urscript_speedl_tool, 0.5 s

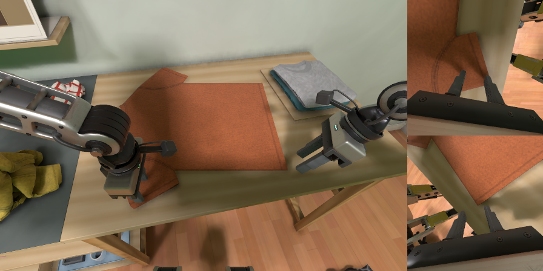R 236 406 244, -45 89 -1, 38 20 90, 42. L -147 439 191, 0 100 0, 0 0 -100, 42. Base. Head 0 52. Camera 1264, 0 79 62, 100 0 0

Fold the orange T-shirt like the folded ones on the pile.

speedl(in_tool([0.079, -0.016, 0.032, 0.02, -0.26, -0.38]), a=5) # right
rq_move(157) # right
speedl(in_tool([0.000, 0.000, 0.000, 0.00, 0.00, 0.00]), a=5) # left
rq_move(157) # left
set_base([0.000, 0.000, 0.000])
set_head([0.00, 0.00])
